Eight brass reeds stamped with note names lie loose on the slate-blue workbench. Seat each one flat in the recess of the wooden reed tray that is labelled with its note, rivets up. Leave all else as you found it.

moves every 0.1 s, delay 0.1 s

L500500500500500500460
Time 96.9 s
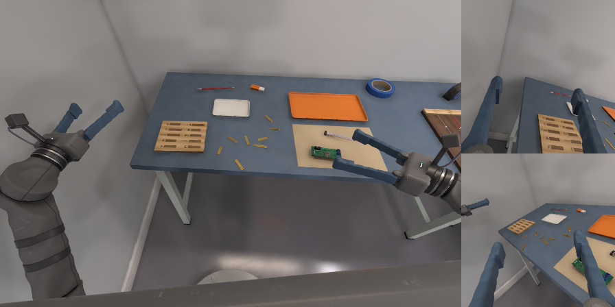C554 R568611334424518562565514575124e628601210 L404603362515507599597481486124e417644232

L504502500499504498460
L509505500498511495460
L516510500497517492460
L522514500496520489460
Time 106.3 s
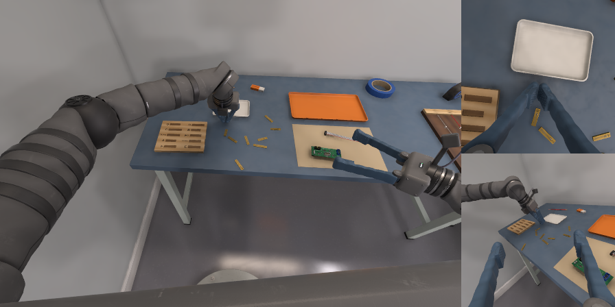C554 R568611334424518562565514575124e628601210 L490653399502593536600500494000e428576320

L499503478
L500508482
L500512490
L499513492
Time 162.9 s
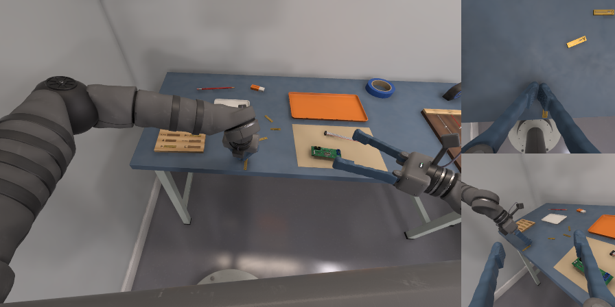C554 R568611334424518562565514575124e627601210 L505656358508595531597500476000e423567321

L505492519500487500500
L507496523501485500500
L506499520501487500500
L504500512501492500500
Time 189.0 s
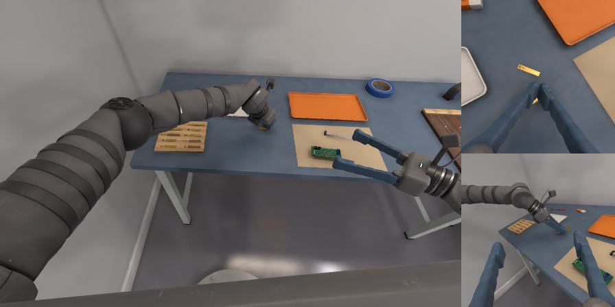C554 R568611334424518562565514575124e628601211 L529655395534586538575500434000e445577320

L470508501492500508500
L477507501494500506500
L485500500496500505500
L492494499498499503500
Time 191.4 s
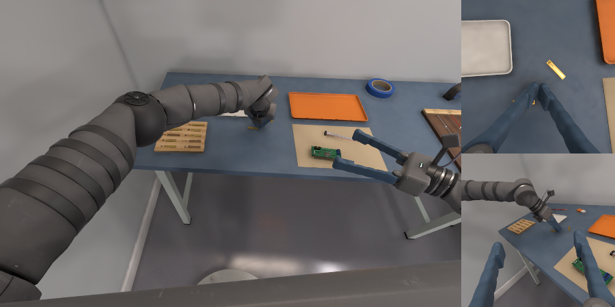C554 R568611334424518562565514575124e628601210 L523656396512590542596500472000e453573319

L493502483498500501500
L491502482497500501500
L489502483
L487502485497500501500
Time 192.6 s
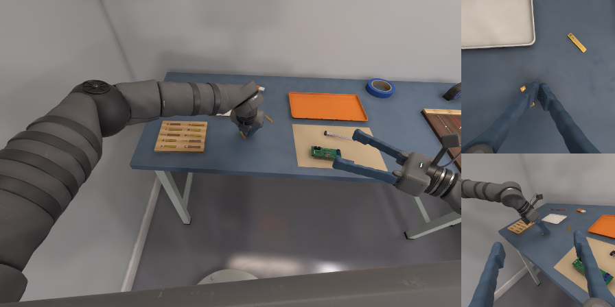C554 R568611334424518562565514575124e627601211 L511656385510593536596500472000e436569322

L497491502499499500500
L499489507500497500500
L497490515500493500500
L492494525500489500500
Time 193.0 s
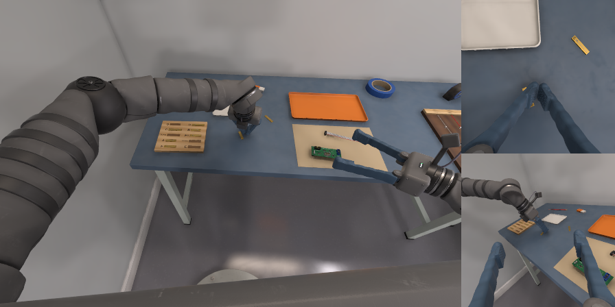C554 R568611334424518562565514575124e628601211 L509654386509593535596500474000e435568322

L489497531500486500500
L489499531501486500500
L491499526501488500500
L494500516501492500500
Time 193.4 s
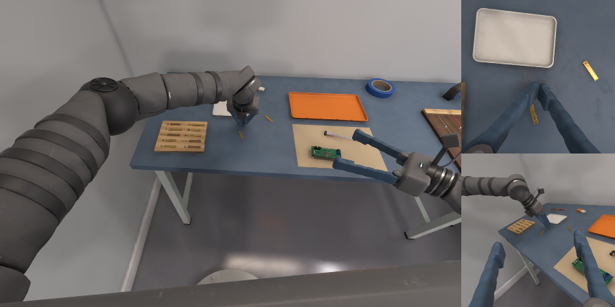C554 R568611334424518563565514575124e628601210 L506653396504593536599500489000e440568322

L497500508
hold
hold
hold
L504500489500503500500
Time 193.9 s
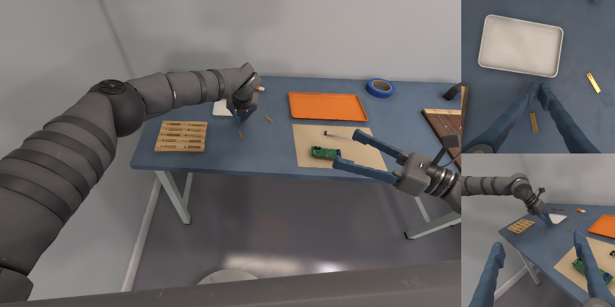C554 R568611334424518562565514575124e628601210 L504653399502593537600500494000e444569322

L508499477500506500500
L513500465500509500500
L514501461499510500500
L514504464499510500500
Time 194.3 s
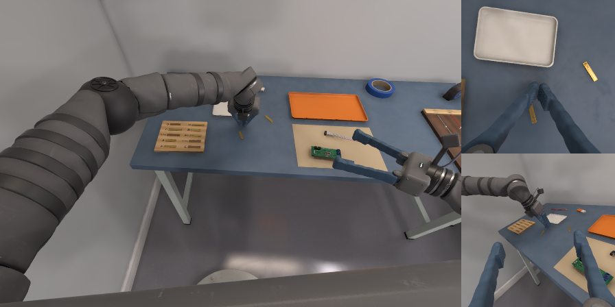C554 R568611334424518562565514575124e628601210 L507653393504593537599500488000e440568322

L510506471499508500500
L506510482499506500500
L502512491
L496509496499501500500
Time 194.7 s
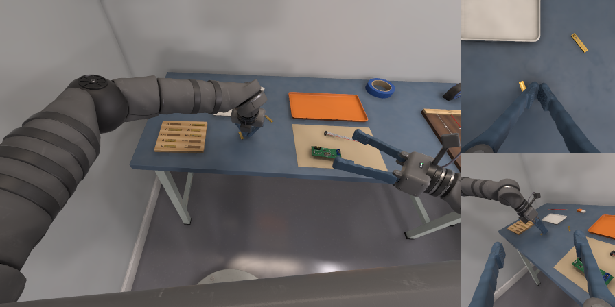C554 R568611334424518562565514575124e628601210 L511654382508593536598500478000e436567322

L492504498
L488502498
L486502499
L487502499
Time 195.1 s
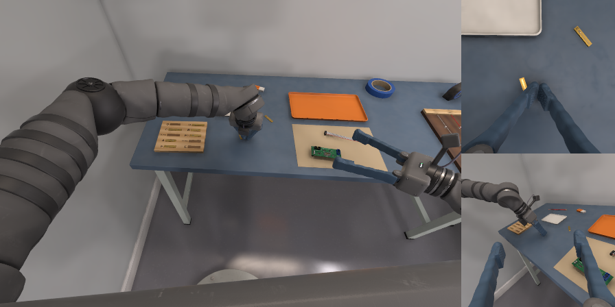C554 R568611334424518562565514575124e628601210 L509656381508593535597500477000e434568322

L488501500
L493496501
L500491500500499500500
L509488494500491500500
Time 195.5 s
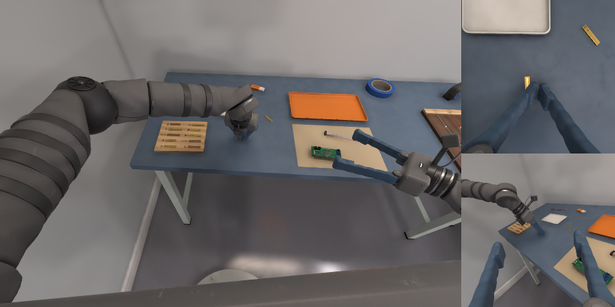C554 R568611334424518562565514575124e628601210 L505656381508593535597500478000e430568322

L514490488501484500500
L512495489501485500500
L507498494501491500500
hold
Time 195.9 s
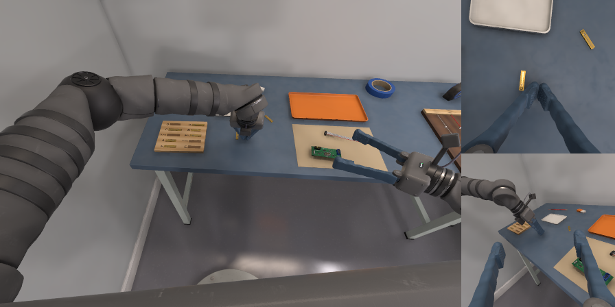C554 R568611334424518563565514575124e627601210 L509653378503593537600500491000e434566322

hold
hold
hold
L493499507
L487499515
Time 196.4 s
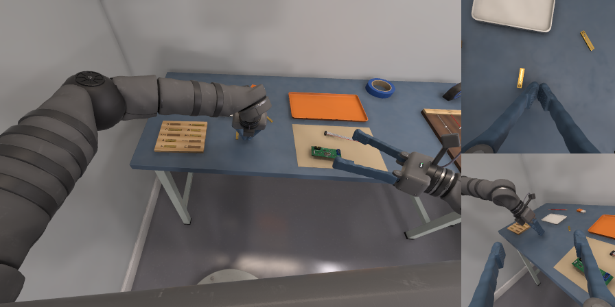C554 R568611334424518562565514575124e628601210 L510653378502593537600500494000e435566322

L480499523
L479500526499500500500
L480503524
L484507519
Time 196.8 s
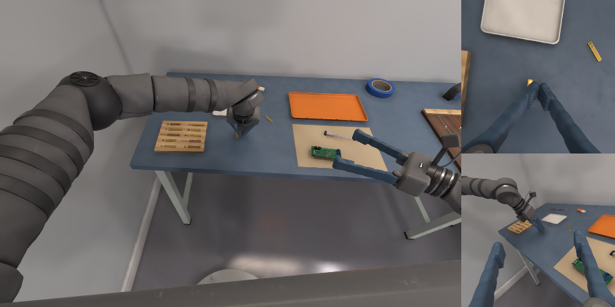C554 R568611334424518562565514575124e628601210 L504653384502593537600500494000e433566322

L490512511
L495514504
L498511496
L499507487500499500500
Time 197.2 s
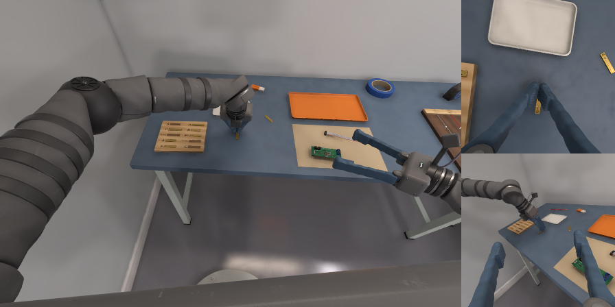C554 R568611334424518563565514575124e628601210 L500656389502593536600500494000e432568322

L498507475
L497507464498500500500
L497507455497500501500
L496507449496500501500
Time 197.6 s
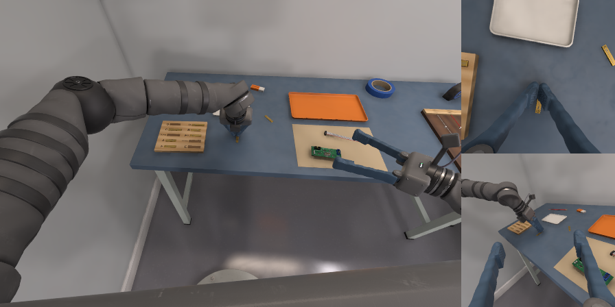C554 R568611334424518562565514575124e628601211 L499656384502593536600500494000e429568322

L496507445
L495507445496500501500
L495507446495500501500
L496507450495500501500
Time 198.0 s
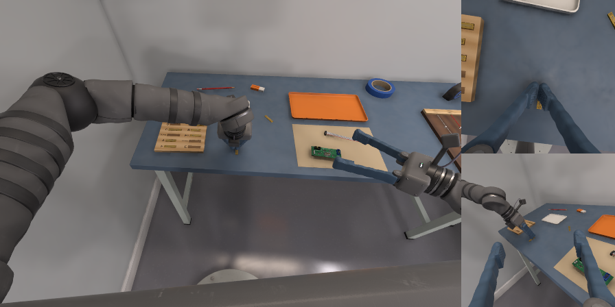C554 R568611334424518562565514575124e628601211 L498656367502594534600499494000e422565322

L496507458
L497506466496500501500
L498501478
L499495490
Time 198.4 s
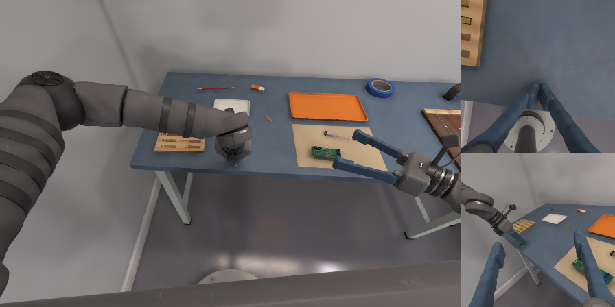C554 R568611334424518562565514575124e628601211 L498656353502595532600499494000e418565321

L499493506499500501500
L501492520501500500500
L501497528
L501502530502500500500
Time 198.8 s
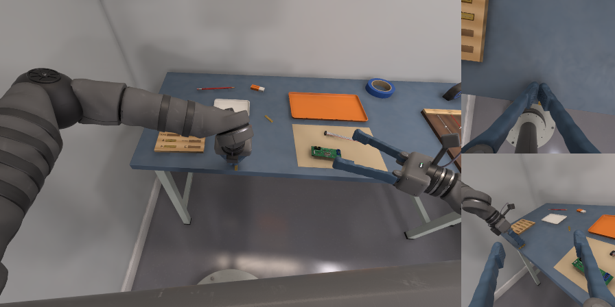C554 R568611334424518562565514575124e628601210 L497654353502595530600500494000e418563321

L501507521
L501509510
L500507498500500500500
L500504491
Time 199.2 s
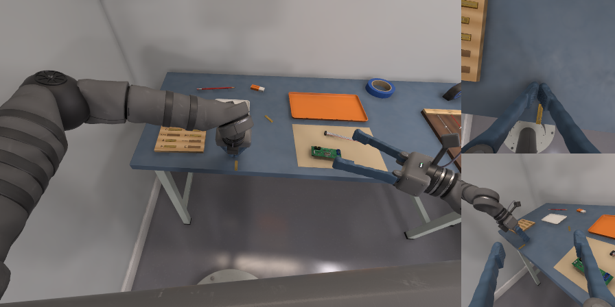C554 R568611334424518563565514575124e628601210 L498656360502595531600500494000e420565321

L499501487
L499501485499500500500
L499501486
L499500490
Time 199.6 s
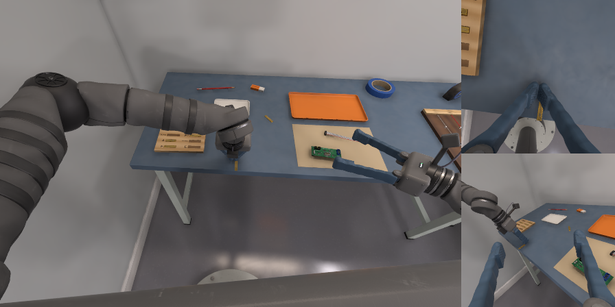C554 R568611334424518562565514575124e628601210 L497656357502595531600500494000e420565321

L499495494
L500489497499500500520
L501487494495500500500
L501490488490500501500
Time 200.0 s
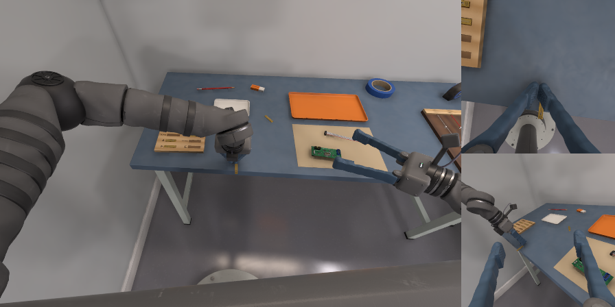C554 R568611334424518562565514575124e628601210 L497655354502595530600500494000e419564321

L501496475484500501500
L501501465481500501500
L502505463481500501500
L502507470483500501500
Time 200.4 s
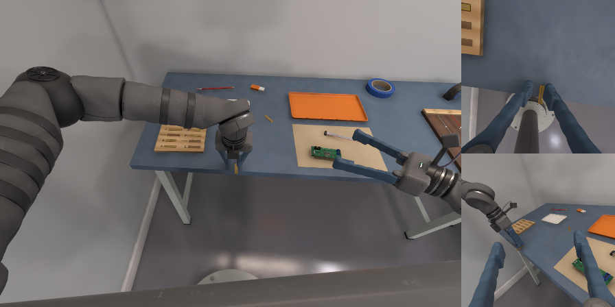C554 R568611334424518562565514575124e628601210 L498653347501599515600500494020e419563321

L501506481489500501500
hold
hold
hold
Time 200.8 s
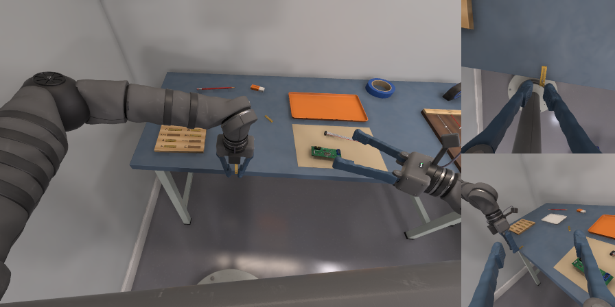C554 R568611334424518562565514575124e628601210 L498655339500600500600500494020e420565321

hold
L503502500
L505504499
L505507499
L502510500
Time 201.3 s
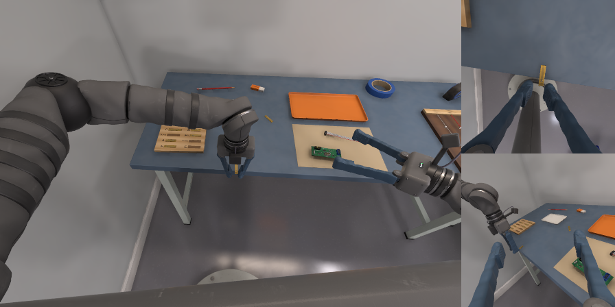C554 R568611334424518562565514575124e628601210 L499655339500600500600500494020e421566321

hold
L500505501500501500488
hold
hold
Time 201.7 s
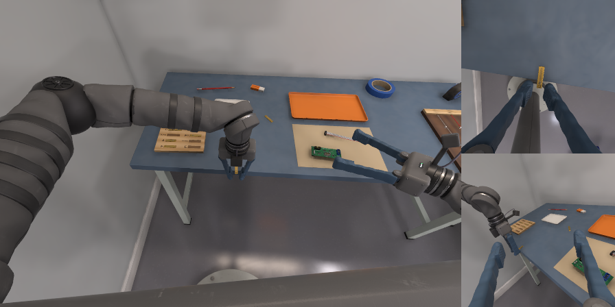C554 R568611334424518562565514575124e628601210 L499658339500600500600500494020e422567321

hold
hold
hold
hold
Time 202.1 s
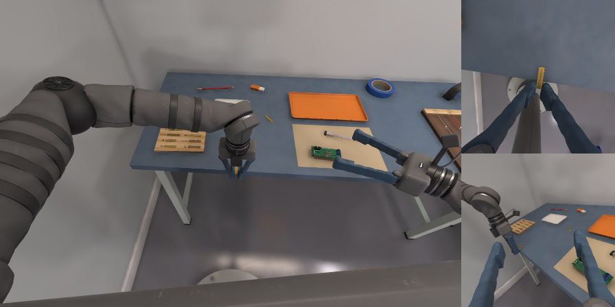C554 R568611334424518562565514575124e628601210 L499658339500600500600500494008e422567321

L500498500
L499494501500501500500
L495488505499507500500
L489484510497514500500
L478484521496522501500
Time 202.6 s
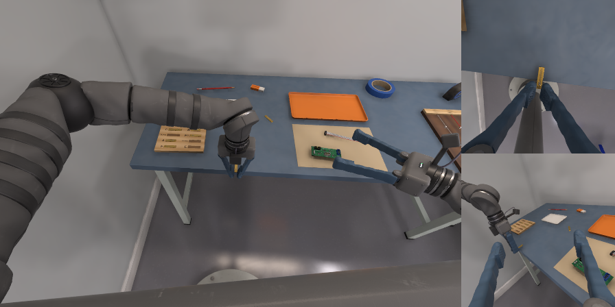C554 R568611334424518562565514575124e628601210 L499656340500600499599500489008e421566321

L467485530496526501500
L458488537495529501500
L452490542495530502500
L450493544496531503500
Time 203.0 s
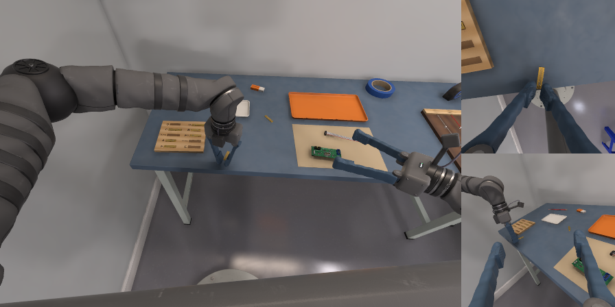C554 R568611334424518562565514575124e628601210 L487651350498600494591500460008e417560321

L449494544496531503500
L448495544497530503500
L448496545497530503500
L448498545497531504500
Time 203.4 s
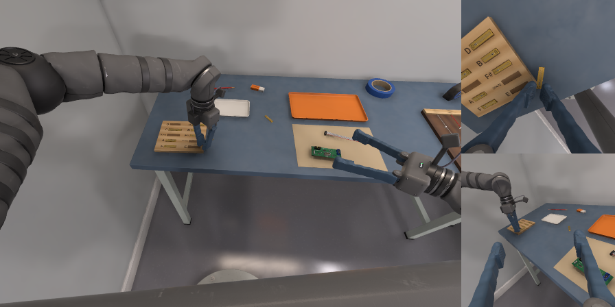C554 R568611334424518563565514575124e628601210 L469649365492599491571500430008e414555321

L448499545498531504500
L448500544498531505500
L447501543499531505500
L451503540499531505500
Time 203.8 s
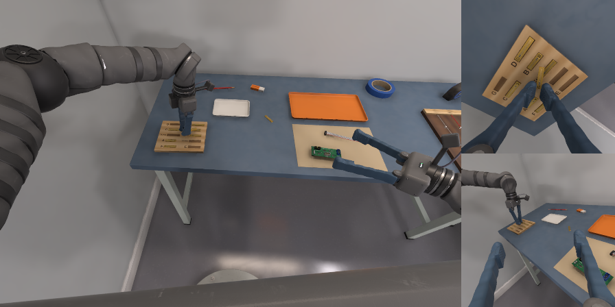C554 R568611334424518563565514575124e628601210 L451649381485599492541499409008e416554321

L457504536500530505500
L466505528500528505500
L476506520500524504500
L486505511500516503500
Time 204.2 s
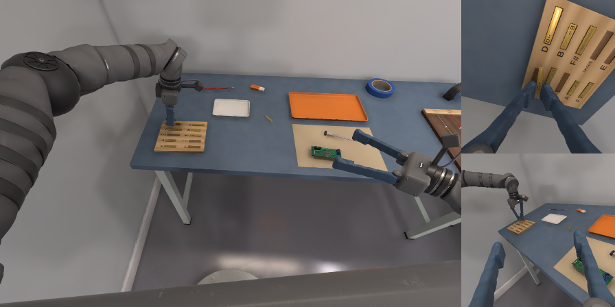C554 R568611334424518563565514575124e628601210 L437650392478597498508499400008e419557322

hold
hold
hold
hold
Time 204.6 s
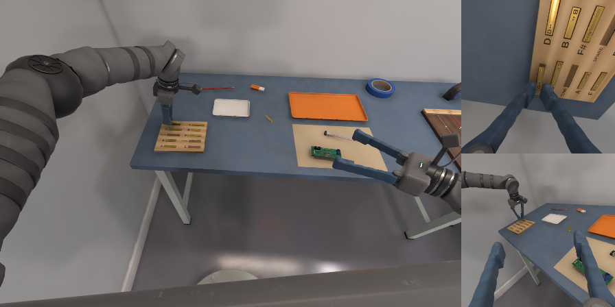C554 R568611334424518562565514575124e628601210 L434651394476597500497499400008e420558322

L500504500501502500500
L500507500501504499500
L500508500
L501505500
hold
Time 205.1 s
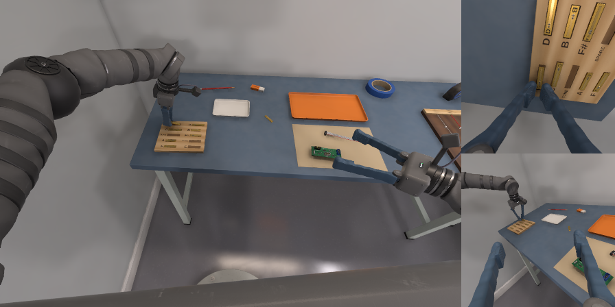C554 R568611334424518562565514575124e628601210 L434653394477597502494500400008e419559322

L501501500500500500506
hold
L501500500
hold
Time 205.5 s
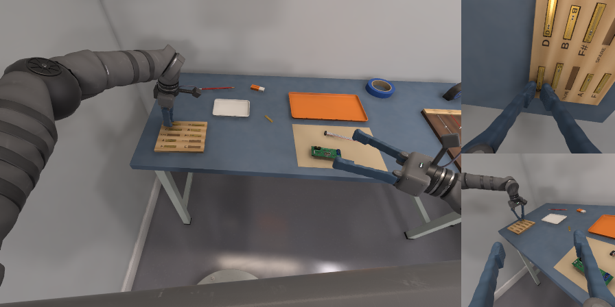C554 R568611334424518562565514575124e628601210 L434653394477597502494500400008e419559322

hold
hold
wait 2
L500496500
L502491500500500499497
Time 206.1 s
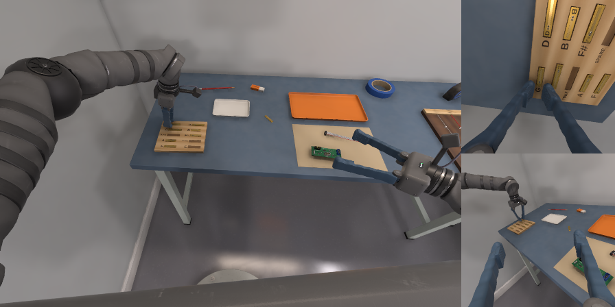C554 R568611334424518562565514575124e628601210 L434653394477597502494500400014e419559322

L512487501500497496500
L525487503500493492500
L543489505500490487500
L557492507500488484500
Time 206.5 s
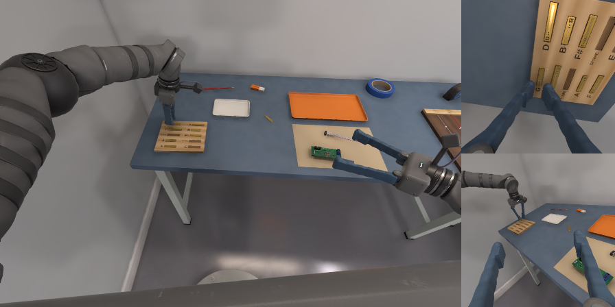C554 R568611334424518562565514575124e628601210 L438650394481598501497501400014e419557322

L565495507500487483500
L568496508501487483500
L568498508502487483500
L568497508504487482500
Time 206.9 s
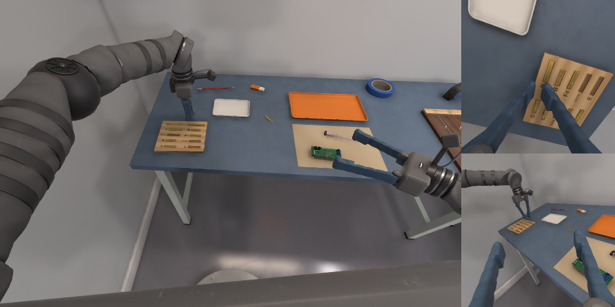C554 R568611334424518562565514575124e628600210 L459647397499600500512500401011e428560323

L568498508504486482500
L568499508505486482500
L568500509505486483500
L569501508506487483500
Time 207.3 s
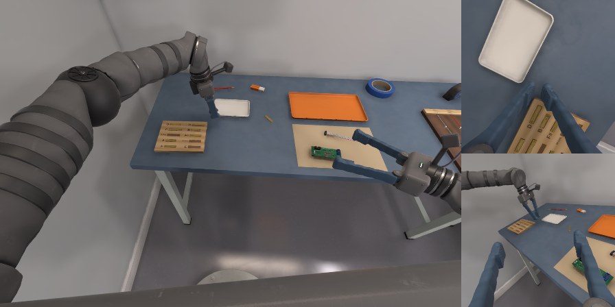C554 R568611334424518562565514575124e628601210 L482646400519598505528500404011e434564323

L568501509507487483500
L568503508508487483500
L562504508509486484500
L556506507509486484500
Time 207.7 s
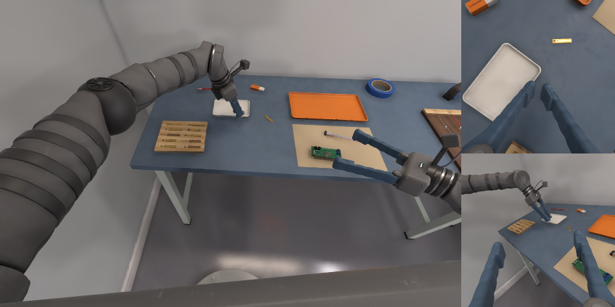C554 R568611334424518562565514575124e628601210 L505647403536592517543499410011e440569322

L542507506509487486500
L530508504508490488500
L516506503506493492500
hold
